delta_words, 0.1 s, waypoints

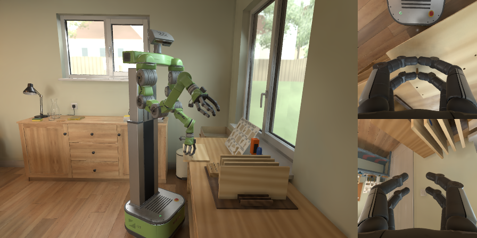R 174 177 1033, 57 64 -51, 67 0 74, 36, tips 18 -26 147, 18 26 147, -18 26 147, -18 -26 146. L 94 599 1505, 3 100 -2, 50 0 86, 0, tips 18 7 130, 18 -6 129, -18 -8 131, -18 8 131. Base. Camera 1362, 0 20 98, 100 -1 0

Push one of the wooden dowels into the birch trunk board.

R right 0 tipaway 0 open 1t500499500i500501500m500501500r500499500 L down 1 near 1 tipaway 0t500499500i500502499m500504498r500497498 B500500500
